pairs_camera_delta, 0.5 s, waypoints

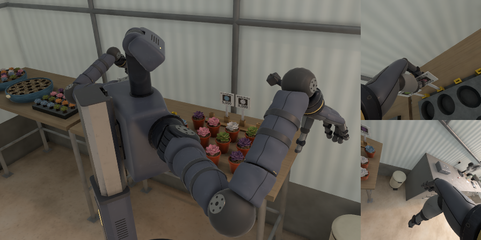R 355 58 847, 6 87 49, 89 -26 36, 96, tips 15 -12 123, 21 106 124, 4 106 125, -13 107 122, -28 104 102. L -264 -224 1818, 8 84 54, -47 51 -72, 0, tips 15 -41 124, 24 -53 126, 6 -54 125, -10 -42 56, -22 -41 52. Base. Camera 875, -6 -87 -49

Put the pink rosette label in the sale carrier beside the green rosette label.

R: position x=+0 y=+0 z=+0 thumb thumb_x=+0 thumb_y=+0 thumb_z=+0 | L: position x=+0 y=+4 z=+1 thumb thumb_x=+2 thumb_y=-16 thumb_z=-6 index index_x=-2 index_y=+8 index_z=-4 middle middle_x=-1 middle_y=+7 middle_z=-4 ring ring_x=+1 ring_y=+1 ring_z=+1 little little_x=+1 little_y=+1 little_z=+1 | base forward=+0 left=+0 turn_left=+0.0
